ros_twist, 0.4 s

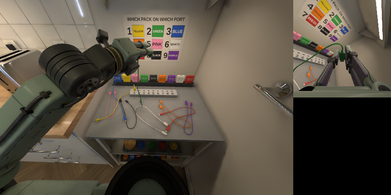R 605 11 400, 86 -49 -15, -20 -58 79, 16. Base. Head 1 45. Camera 238 1 527, 71 1 -70, 1 -100 0

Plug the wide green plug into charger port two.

twist: {linear: {x: -0.132, y: -0.006, z: 0.155}, angular: {x: 1.24, y: -0.84, z: -0.17}}
gripper: {position: 0.000}
cmd_vel: {linear: {x: 0.000, y: 0.000}, angular: {z: 0.000}}
head: {pan: 0.00, tilt: 0.00}
